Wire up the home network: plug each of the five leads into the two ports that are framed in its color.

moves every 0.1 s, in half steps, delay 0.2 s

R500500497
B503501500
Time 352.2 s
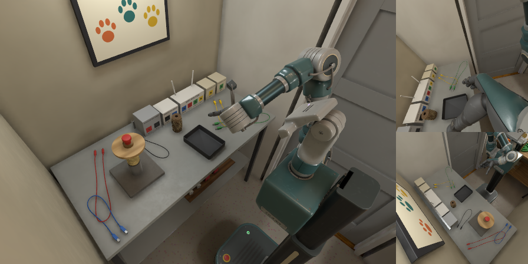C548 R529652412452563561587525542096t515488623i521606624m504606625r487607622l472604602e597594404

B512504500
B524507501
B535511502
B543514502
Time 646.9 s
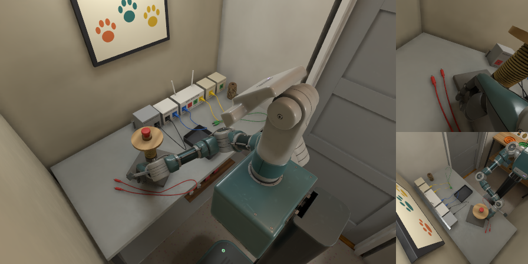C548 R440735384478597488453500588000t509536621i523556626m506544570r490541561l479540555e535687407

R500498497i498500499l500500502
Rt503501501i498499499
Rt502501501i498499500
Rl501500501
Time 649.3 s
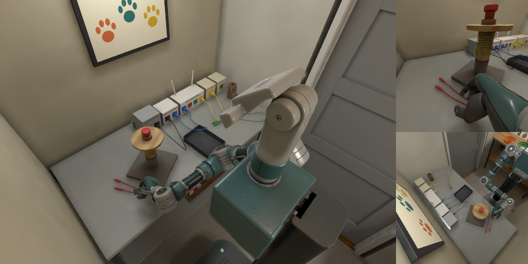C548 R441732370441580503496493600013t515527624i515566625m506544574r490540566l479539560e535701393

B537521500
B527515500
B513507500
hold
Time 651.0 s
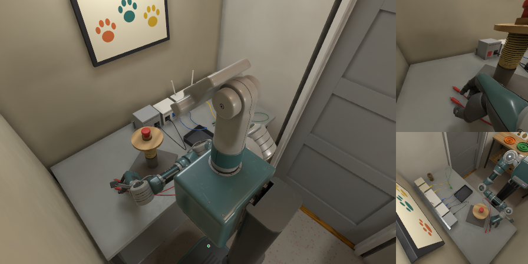C548 R420733376441581503496493600025t514520626i514575627m506544574r490540566l479539560e514701400

hold
Rt500496499
hold
hold
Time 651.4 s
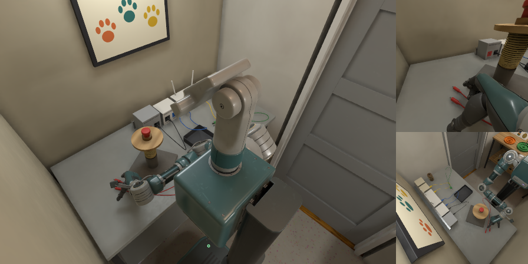C548 R420733376441581503496493600068t515489623i515601625m506544574r490540566l479539560e514701400

hold
R496516507497514497500t500504501i500497500
R494528516493528496500t500509501i500492500
R494508519490526493500t500512501i500491500
R494480516488518489500t500512500
R495490506491516489500t500511495i500492491
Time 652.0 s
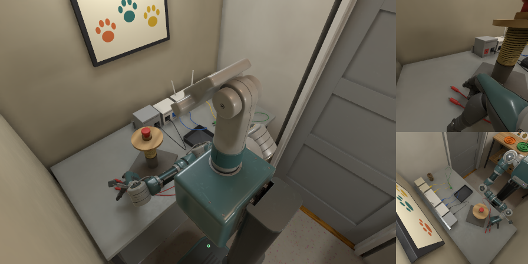C548 R420735378442581506503495600066t515490624i515598626m506544574r490540566l479539560e512702396

R497518492498518490500t500512488i500490485
R499540489501514493500t501512483i501489483e483504474
R500544494t501510487i501491490
R500530500t501511493i501490496
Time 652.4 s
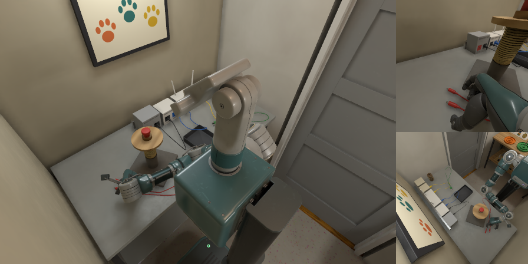C548 R419735380449586508517501598044t515506622i516585622m506544574r490540566l479539560e508702392

Rt501510497i501490499
Rt500505499i500494499
Ri500496500
hold
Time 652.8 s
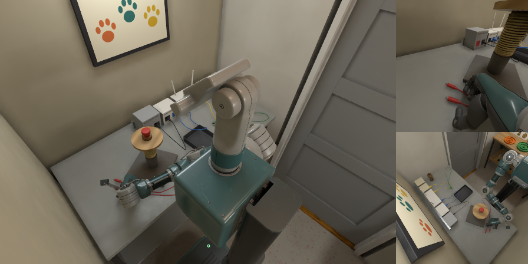C548 R419742380451587511522500598021t517522607i517571608m506544574r490540566l479539560e507703390

R501500499i500499500
Rt501503500
R503500497t500501500i500498499m500500499
Rt500501500i500500499m499500500
R501500499t500501499i500498499m500500499
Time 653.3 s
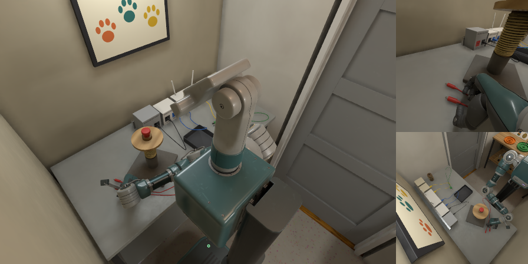C548 R419742380451587511522500598017t517524606i517567608m506544574r490540566l479539560e508703390

Rt501505498i501495498m500500498r500500498l500501498
Rt500501500i500499500m501500500r500500501l500501500
R499500499t500501501i499502501m500500501r500500501l500500501
R496504499t500499501l500499501
